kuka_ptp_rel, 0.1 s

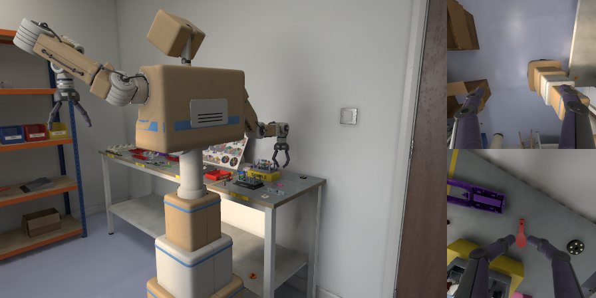R joints 3 37 83 56 13 -93 57, 46 -749 56, 0 0 -100, -90 -43 1, 19, tips 0 -18 146, 0 17 146. L joints 142 47 -124 114 -84 33 -122, 335 350 380, 0 0 -100, 0 -100 0, 126, tips 0 75 146, 0 -74 147. Torso joints 626. Base. Camera -927 744 501, 69 -70 -19, -71 -70 -1

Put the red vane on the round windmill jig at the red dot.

R: PTP_REL {A1 0.05, A2 0.02, A3 0.04, A4 -0.35, A5 -0.03, A6 0.34, A7 -0.01}
R: GRIP(18.8)
